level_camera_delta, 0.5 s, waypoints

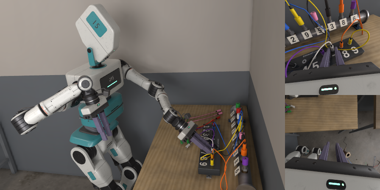R -230 610 1025, 22 97 -11, -45 0 -89, 27. L 252 805 1115, 69 60 -42, -52 0 -85, 18. Base. Camera 1659, -4 39 92, 99 11 0

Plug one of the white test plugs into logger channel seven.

R500501500499500499500 L528500482500500500500 B499500499
